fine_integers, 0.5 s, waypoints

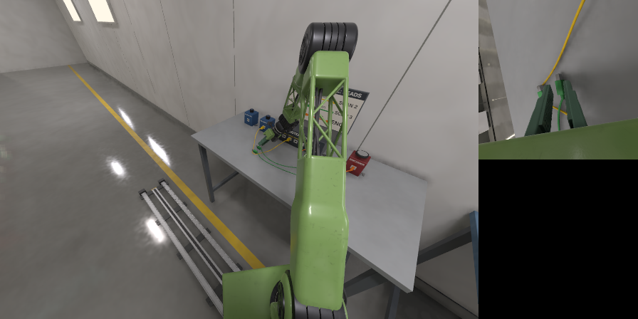R 859 -56 29, 19 58 -79, 51 -75 -42, 20. Base. Head -7 41. Camera 23 185 654, 75 -9 -66, -12 -99 0
85921,-5636,2906,-24748,-6112,-4585,2034,0,0,0,-1214,7208

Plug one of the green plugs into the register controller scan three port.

85765,-5501,1238,-24875,-5741,-4709,2034,1,-3,2,-1217,7208
